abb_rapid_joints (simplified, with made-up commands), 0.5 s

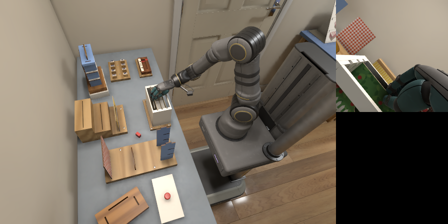R joints 35 14 -27 138 102 65 -150, 377 -214 123, 52 1 -85, 85 11 52, 0, tips 14 39 102, 18 49 105, 4 47 107. Torso joints 511. Base. Camera 508 349 810, -20 -55 -81, -96 27 5
MoveAbsJ [34.9,13.6,-27.0,137.8,102.4,64.6,-149.9], v10, fine, tool0;
g_MoveTo 0.0;
Set_thumb [13.6,39.0,102.3];
Set_index [18.1,49.1,105.5];
Set_middle [3.5,47.1,106.9];
Set_torso [511.2];
Set_base [0.0,0.0,0.0];

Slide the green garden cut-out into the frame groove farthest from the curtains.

MoveAbsJ [34.9,14.3,-26.9,137.8,102.9,64.8,-150.4], v10, fine, tool0;
Set_thumb [13.6,36.9,102.6];
Set_index [18.2,51.8,105.7];
Set_middle [3.5,48.4,107.0];
Set_base [-0.1,0.0,0.0];
